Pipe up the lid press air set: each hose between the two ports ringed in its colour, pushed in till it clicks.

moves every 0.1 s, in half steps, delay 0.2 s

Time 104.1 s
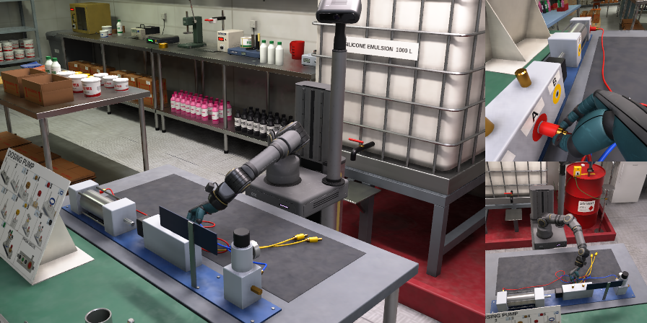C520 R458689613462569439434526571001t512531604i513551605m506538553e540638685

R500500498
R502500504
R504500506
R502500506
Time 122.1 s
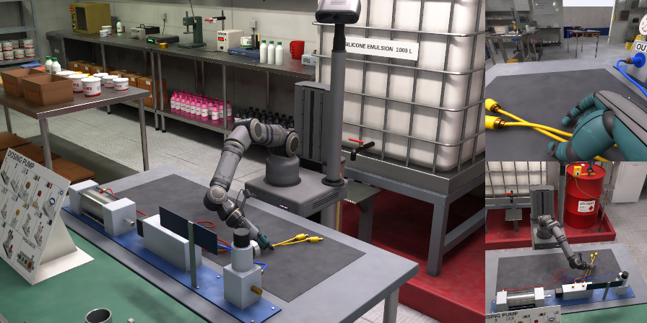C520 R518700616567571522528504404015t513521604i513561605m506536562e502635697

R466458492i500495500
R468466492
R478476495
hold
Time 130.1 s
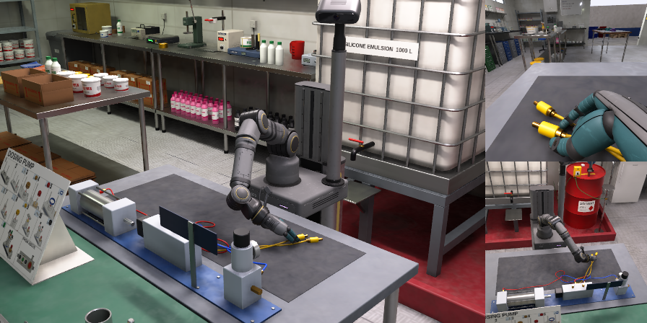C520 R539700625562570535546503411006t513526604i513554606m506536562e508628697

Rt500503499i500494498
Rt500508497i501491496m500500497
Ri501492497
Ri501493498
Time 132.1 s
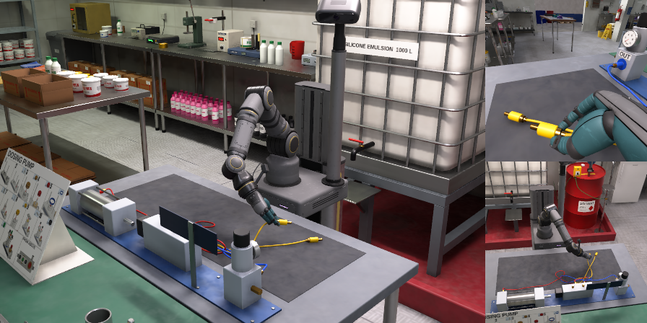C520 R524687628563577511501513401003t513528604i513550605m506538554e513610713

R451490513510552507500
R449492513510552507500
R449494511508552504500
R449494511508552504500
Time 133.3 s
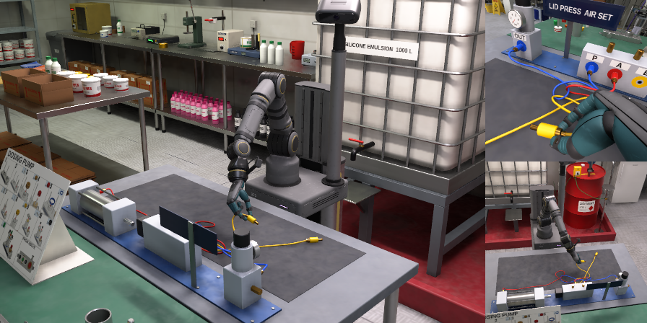C520 R501684632549583472427521436003t513528604i513550605m506538554e525601724

R451498513498554502500t501508498i501493498
R451498511496552502500t500509497i501492497m500500499
R451498511496552504500t501507498i501494498
R451498511494552504500
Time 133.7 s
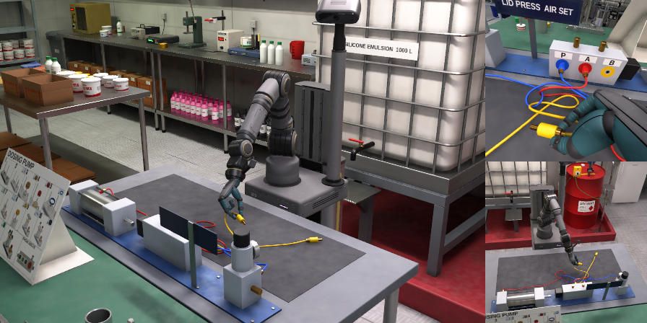C520 R493684633539583459411521459003t513528604i513550605m506538554e529600724

R451498511494554506500t501507498i501493498
R451496511492554505500t501506498
R453496509492554507500
R453494509492552507500t500508498i501492498
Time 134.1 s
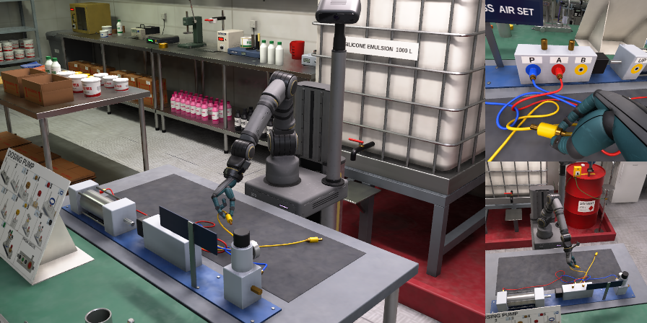C520 R485684635525582449403519484003t513528604i513550605m506538554e535601721

R453494509491552509500t500507498i501494498
R453494507493552512500
R454496505493552512500t501506498i501493498
R454498503493552514500t501507498m500500501
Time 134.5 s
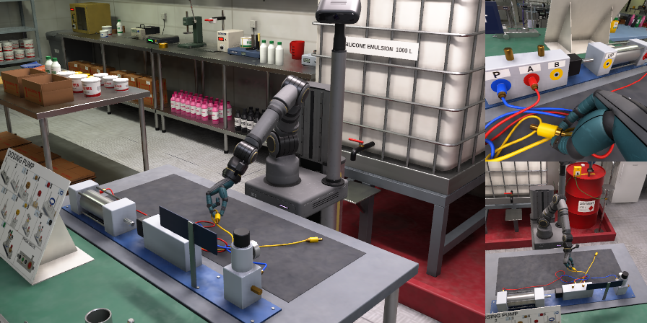C520 R478684636506580441402516511003t512528604i513550606m506538554e545605715

R454500503493550514500t501506498
R454502503493550516500e554586435
R456502501495550516500
R456506497495550516500
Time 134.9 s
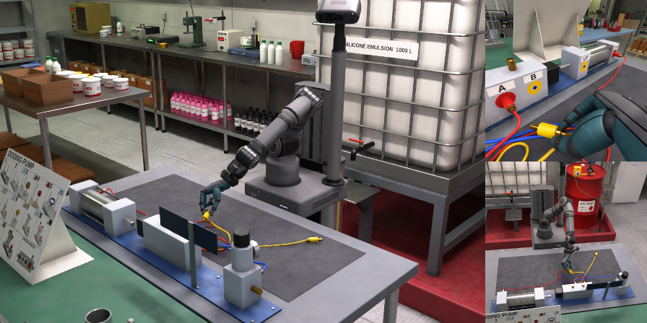C520 R470683637484578439408510537003t513528604i513550606m506538554e555614705

R454508493497550516500
R445518481499546516500t500507498
R438526470499540514500t501509498i502491498m500500499
R440532464499526510500t501510497i502490497
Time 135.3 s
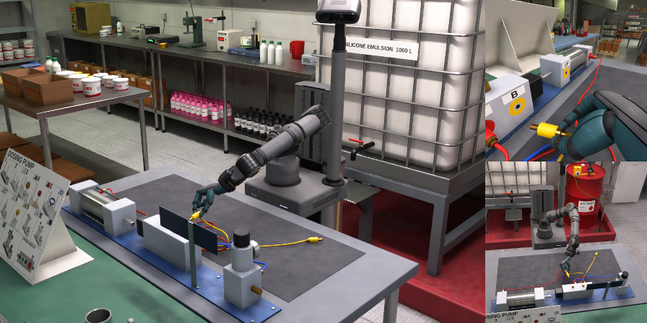C520 R462684636463574445420504560003t513528604i513550606m506538554e561628696

R450532465t501512497i502489496
R467524476t501513496i502487495
R483514487500502500500t501512496i501489496
Rt500507498i500494498m500500499
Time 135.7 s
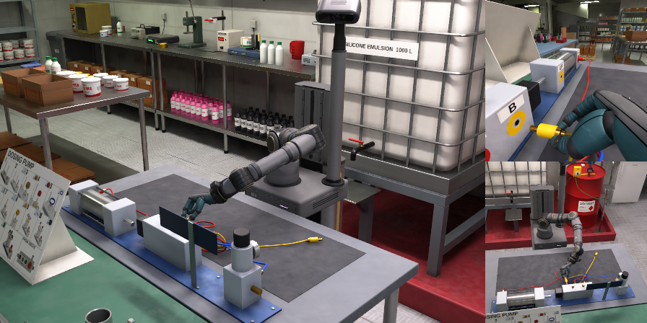C520 R453688632449571452432500573003t513528604i514550606m506538554e555641687

hold
R498498502t501506498m499500500
Rm499500501
hold
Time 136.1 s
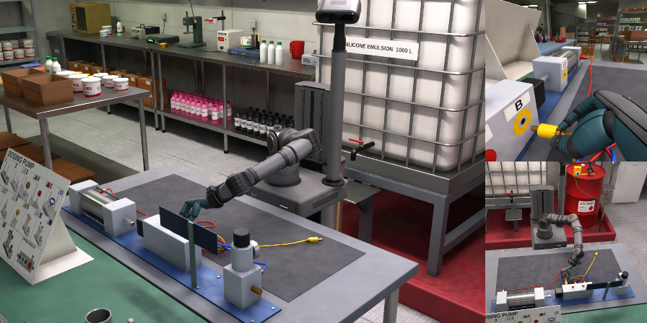C520 R451690630448571453432500574003t513528604i513550606m506538553e552643685

hold
hold
R496498502
hold
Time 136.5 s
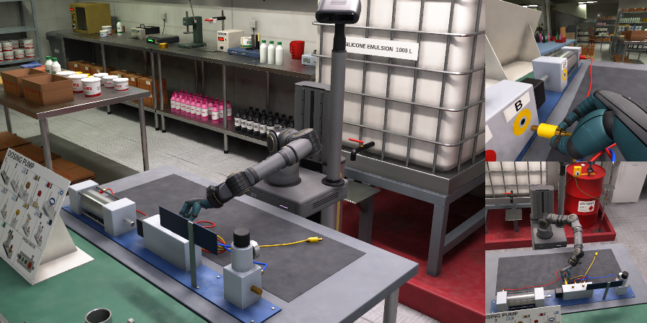C520 R451689630448571453432500574003t513528604i513550606m505538554e552643685

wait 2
R496500500496500506500
R496502498489500509500
R494502498485500513500
R494502498485500515500
R494502498489500511500
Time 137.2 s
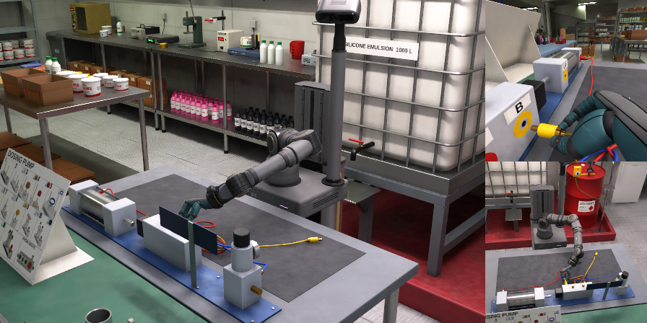C520 R451689630446569451432500574003t513528604i513550606m505538554e552644685

R496500500
hold
hold
Rt499507498
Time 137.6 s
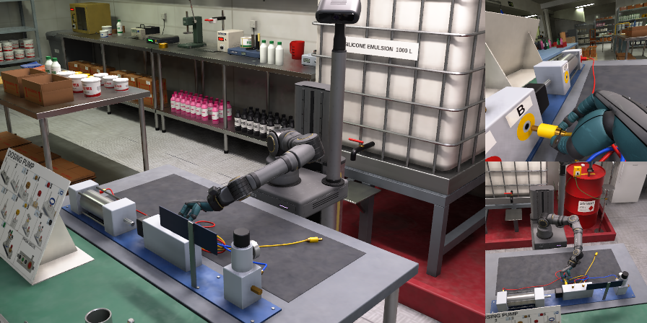C520 R450690629443563447432500574003t513528604i513550606m505538554e555647685

hold
hold
R496500498498500500500
R494500496498500502500
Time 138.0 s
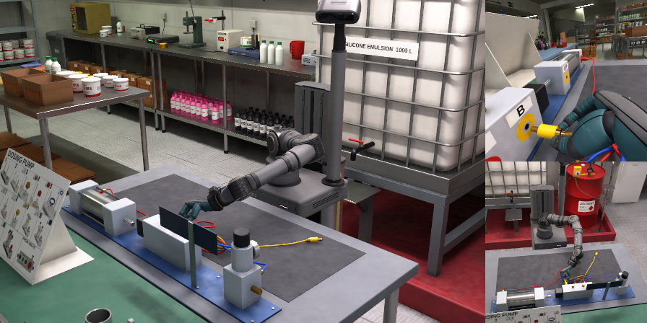C520 R450690629442562447432500574003t512528604i513550606m505538554e555647685

R494500494
R492498496
R492498496
R490498495
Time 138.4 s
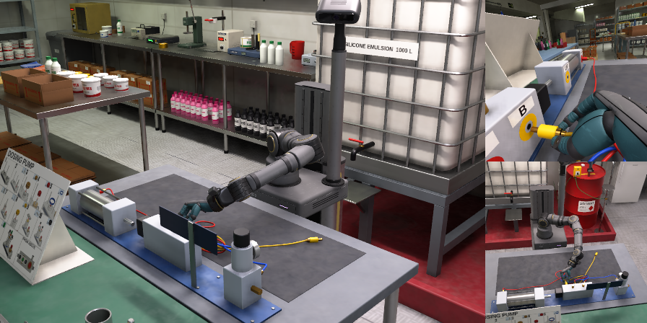C520 R450690628442561446432500574003t512528604i513550606m505538554e555648685

R490500495
R492500494
R494500496
hold
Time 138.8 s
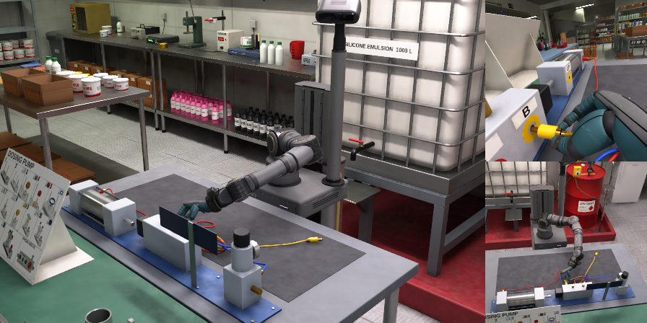C520 R448690627442561447432500574003t512528604i513550606m505538554e553648684

hold
Rt501507498i501492498
Rt501508498i501491497
Rt502510497i502489496
Rt502514496i503486495
R494498494500500498500t503523490i504478490
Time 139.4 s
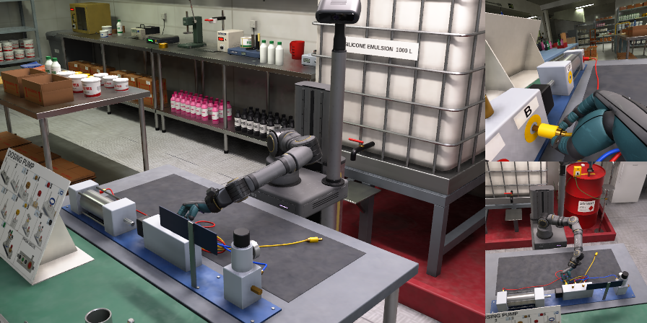C520 R448690627442561447432500574003t512528604i513550606m505538554e553649684

R491498487t504530485i506471484
R487498481m500500499
R487500479i506470483
R487502477i506470484
